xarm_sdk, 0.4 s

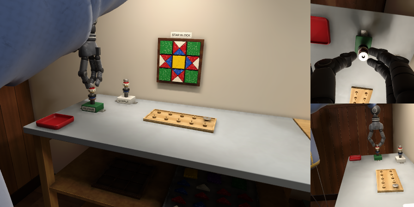R 620 331 128, -1 0 -100, 91 42 -1, 26, tips 0 -25 177, 15 24 178, -15 24 178. Camera 105 -457 331, 74 60 -31, 64 -77 3
arm.set_servo_cartesian([619.7, 331.4, 128.3, -179.7, -0.2, 114.6])
arm.set_gripper_position(147)
arm.move_thumb(0.0, -25.1, 176.9)
arm.move_index(15.2, 23.9, 178.2)
arm.move_middle(-15.2, 23.5, 177.9)

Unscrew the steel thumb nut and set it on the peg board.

arm.set_servo_cartesian([619.2, 331.9, 128.5, -179.5, -0.1, 118.9])
arm.set_gripper_position(70)
arm.move_thumb(0.0, -20.0, 177.0)
arm.move_index(15.2, 14.6, 178.3)
arm.move_middle(-15.2, 15.2, 178.0)
